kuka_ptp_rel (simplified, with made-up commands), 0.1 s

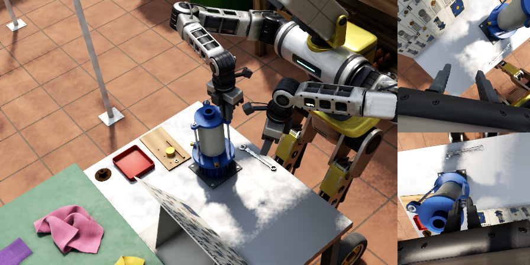R joints 110 35 -94 115 -72 90 -106, 360 -97 281, 0 0 -100, -10 99 0, 12. L joints 138 42 -117 116 -59 68 11, 389 114 337, 15 -21 -97, -80 -59 0, 50. Torso joints 382. Base. Camera 1080 853 1438, -38 -59 -71, -78 62 -10

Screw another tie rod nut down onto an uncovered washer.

R: PTP_REL {A1 0.67, A2 -0.05, A3 -0.74, A4 0.04, A5 0.30, A6 -0.49, A7 11.47}
R: GRIP(8.3)
